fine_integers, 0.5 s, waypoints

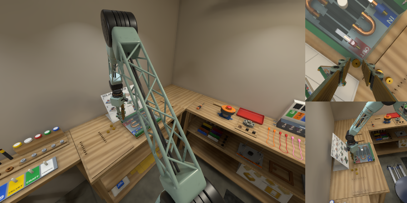R 804 -199 89, 0 0 -100, -48 88 0, 40. Base. Camera 43 147 759, 60 -60 -53, -71 -71 0
80442,-19863,8874,-7816,30382,-39,3979,0,0,0

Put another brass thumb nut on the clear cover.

80448,-19863,10468,-8509,30200,-34,3950,0,3,1
